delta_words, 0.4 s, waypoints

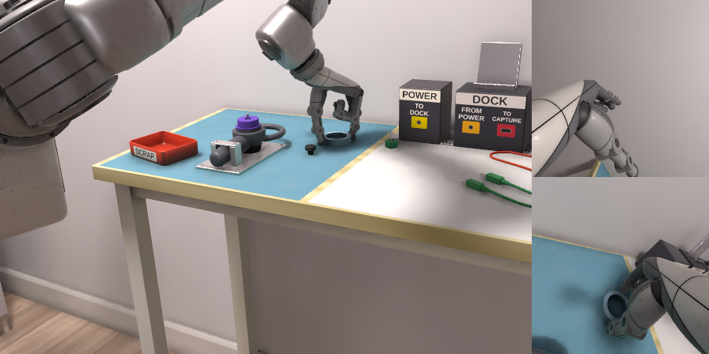R 115 369 1171, 0 100 0, 93 0 36, 33, tips 13 15 134, 16 81 135, 7 49 68, -11 47 60. L -459 78 1394, 99 -4 10, 9 -17 -98, 104, tips 9 10 133, 25 -112 135, 6 -113 135, -11 -113 131. Base. Camera 1185, -2 36 93, 100 7 0

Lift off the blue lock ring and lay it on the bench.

R down 2 near 1 tipaway 0 open 1t500499500i500501500m500500500r500500500 L right 0 tipaway 0 B500500500
